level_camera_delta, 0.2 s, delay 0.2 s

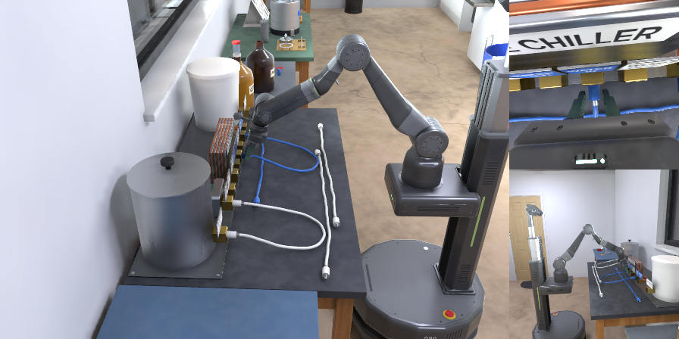R -55 960 1658, -33 94 2, 7 0 100, 31. Base. Camera 1020, -2 53 85, 100 3 0

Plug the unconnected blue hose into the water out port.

R504486499500499500500
